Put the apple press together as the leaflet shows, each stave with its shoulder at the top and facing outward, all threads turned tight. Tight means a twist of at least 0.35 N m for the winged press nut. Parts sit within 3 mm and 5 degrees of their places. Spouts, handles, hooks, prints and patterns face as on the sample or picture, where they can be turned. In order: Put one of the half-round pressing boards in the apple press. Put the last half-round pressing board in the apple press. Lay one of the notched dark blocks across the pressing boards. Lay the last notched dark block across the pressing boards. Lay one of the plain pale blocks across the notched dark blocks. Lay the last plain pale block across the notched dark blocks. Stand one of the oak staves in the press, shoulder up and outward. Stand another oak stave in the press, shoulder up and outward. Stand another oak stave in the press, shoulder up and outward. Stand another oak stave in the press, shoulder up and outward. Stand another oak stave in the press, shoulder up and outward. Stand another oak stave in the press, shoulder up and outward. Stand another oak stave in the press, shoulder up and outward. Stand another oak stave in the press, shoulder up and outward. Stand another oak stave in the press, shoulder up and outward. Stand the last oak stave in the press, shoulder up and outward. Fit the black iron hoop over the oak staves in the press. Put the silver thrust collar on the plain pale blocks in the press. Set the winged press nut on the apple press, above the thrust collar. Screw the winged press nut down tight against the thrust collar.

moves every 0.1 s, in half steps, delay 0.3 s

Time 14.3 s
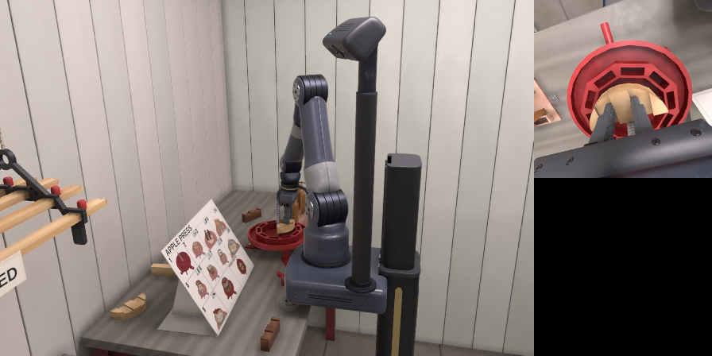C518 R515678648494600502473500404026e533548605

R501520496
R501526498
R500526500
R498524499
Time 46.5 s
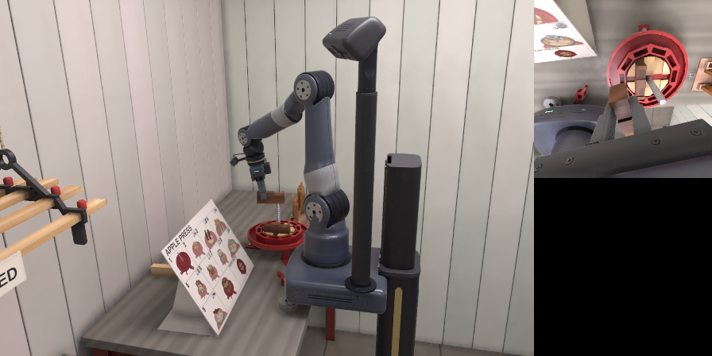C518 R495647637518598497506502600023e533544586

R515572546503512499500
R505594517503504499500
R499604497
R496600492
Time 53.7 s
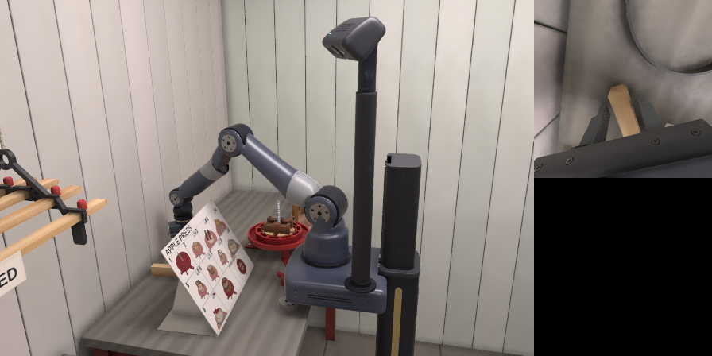C518 R418703639500600500596500529039e473587611

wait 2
R502494501
R507482505500502500500
R520458516500506500500
R535436528500510500500
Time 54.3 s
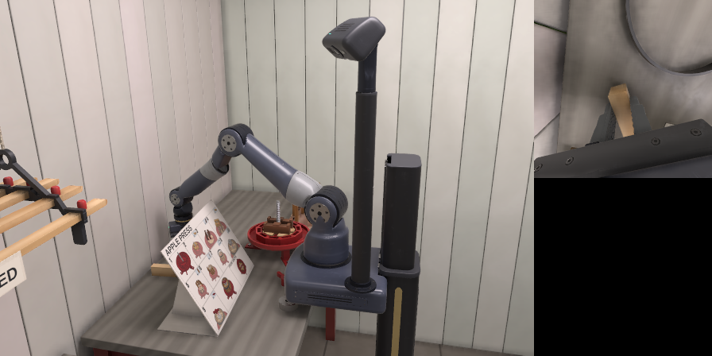C518 R418703639500600500596500529023e473587611

R553422541500512500500
R566414552500516500500
R572408558500518500500
R573410556500518500500
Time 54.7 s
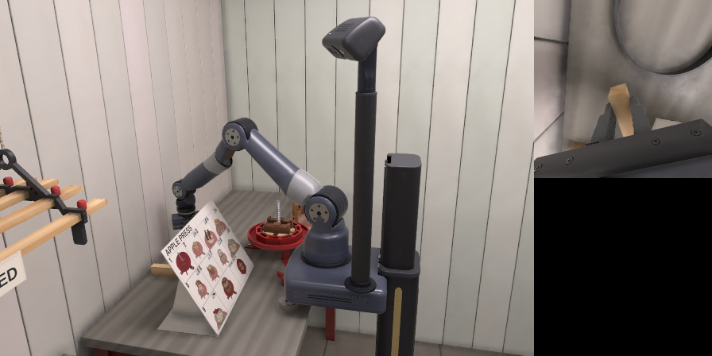C518 R422694642500600500597500525023e478580612

R582420549498518499500
R591438537499518497500
R604464523501520498500
R618486509501522498500
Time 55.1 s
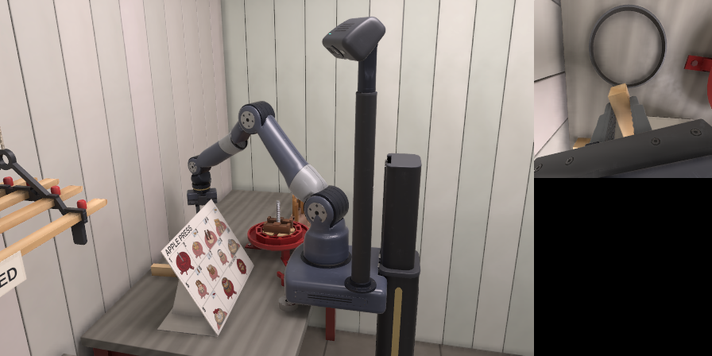C518 R436675654499600500599501513023e492568613

R626498499500522500500
R630504494500522500500
R630506494501522498500
R630506494501520498500
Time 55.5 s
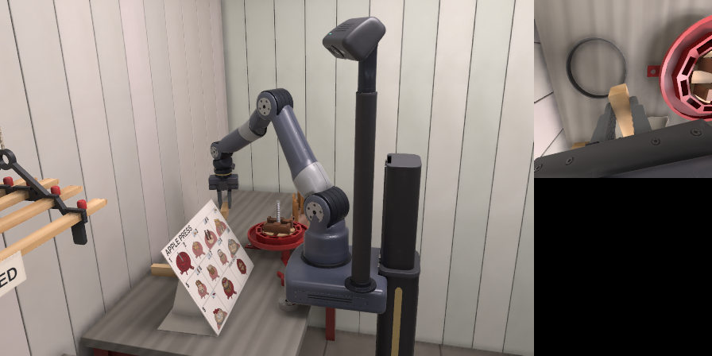C518 R458666660500600500600500498023e507558611

R615508495500518500500
R595514496498516499500
R560516498499510497500
R528514500
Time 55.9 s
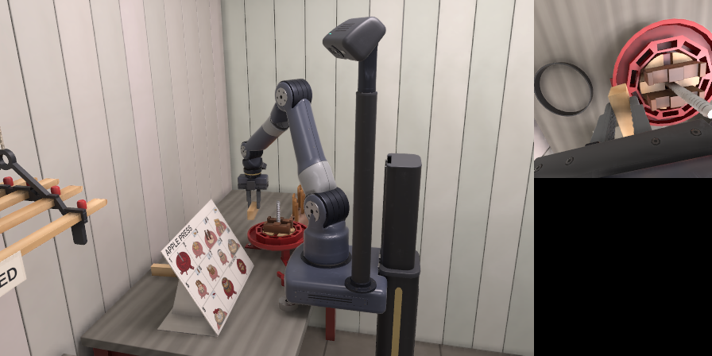C518 R486666658500600500598500482023e521551607

R509510499
hold
hold
hold
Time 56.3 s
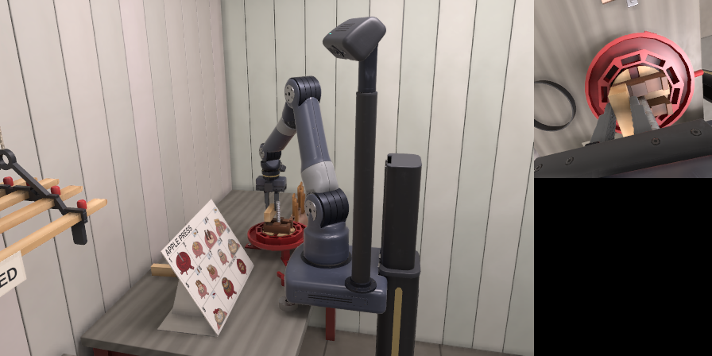C518 R501669658500600500597500474023e527549606

R500504500
R503508499
R503512497
R501512498
R500510500
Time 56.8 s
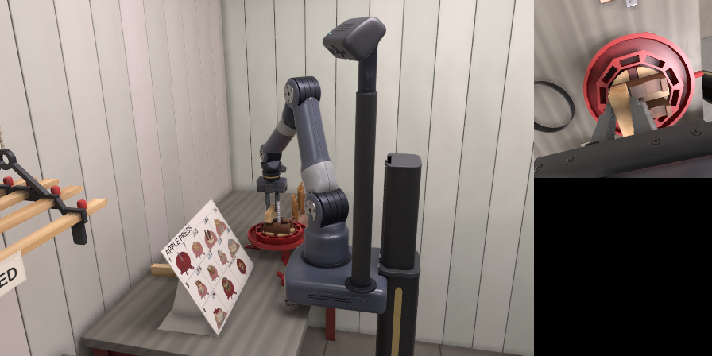C518 R501670658500600500597500475023e527550607

R500510500
R500510500
R500510500
R500508500
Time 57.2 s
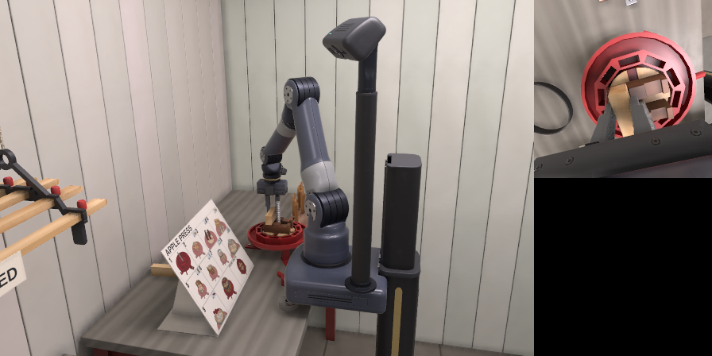C518 R501672657500600500597500475023e526550608

hold
hold
R500502500500500500513
hold
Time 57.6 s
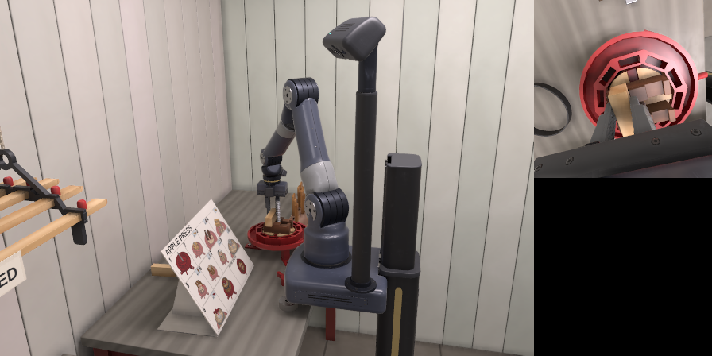C518 R501674657500600500597500475023e526551609

hold
hold
R500500500
R500486500
R501468498
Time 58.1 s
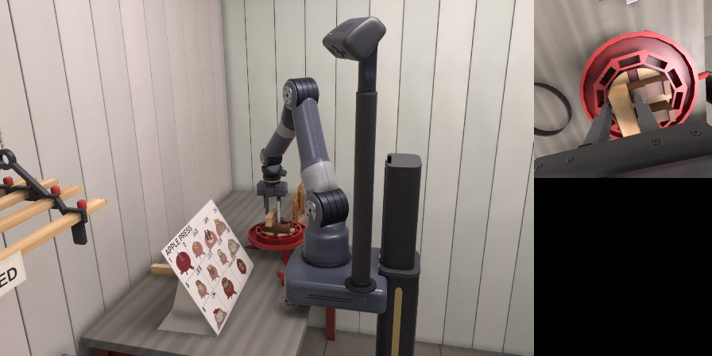C518 R501674657500600500597500475036e526551609

R501440498
R498418499500500500514
R489416496500496500500
R471432492500488500500
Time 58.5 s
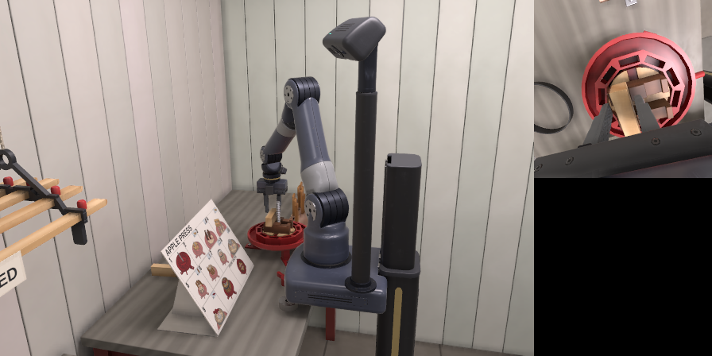C518 R501670657500600500597500475036e527550607

R440462484500476500500
R414494479500464500500
R394514474498456499500
R384524473500454500500
